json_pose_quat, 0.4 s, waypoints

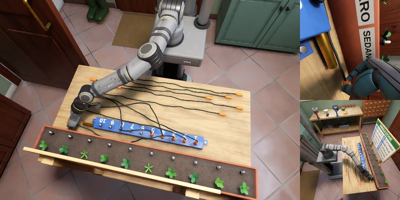R 589 -394 25, -5 -57 -82, 100 -8 0, 1, tips 12 31 104, 13 51 105, 5 37 55. Base. Camera 780 77 892, -40 -12 -91, -20 98 -4
{"arm": {"position": [0.589, -0.394, 0.025], "rotation": [0.203, 0.701, 0.647, -0.222], "gripper": 0.001, "thumb": [0.012, 0.031, 0.104], "index": [0.013, 0.051, 0.105], "middle": [0.005, 0.037, 0.055]}, "base": [0.000, 0.000, 0.000]}

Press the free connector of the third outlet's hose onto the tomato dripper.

{"arm": {"position": [0.590, -0.382, 0.115], "rotation": [0.203, 0.696, 0.652, -0.221], "gripper": 0.000, "thumb": [0.014, 0.039, 0.101], "index": [0.014, 0.042, 0.102], "middle": [0.005, 0.038, 0.052]}}
